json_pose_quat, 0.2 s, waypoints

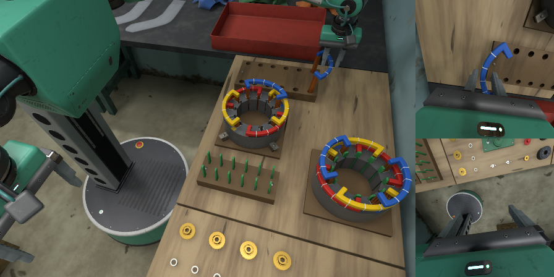R 373 -397 361, 0 0 -100, 0 -100 0, 110. L 785 365 124, 0 -1 -100, -100 -2 0, 32. Base. Camera 679 -437 729, -26 53 -81, 94 32 -9
{"right": {"position": [0.373, -0.397, 0.361], "rotation": [0.001, -1.000, 0.000, 0.001], "gripper": 0.110}, "left": {"position": [0.785, 0.365, 0.124], "rotation": [0.005, 0.713, -0.701, 0.004], "gripper": 0.032}, "base": [0.000, 0.000, 0.000]}

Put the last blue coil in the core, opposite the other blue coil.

{"right": {"position": [0.372, -0.397, 0.361]}, "left": {"position": [0.786, 0.365, 0.117], "rotation": [0.003, 0.717, -0.697, 0.004], "gripper": 0.004}}
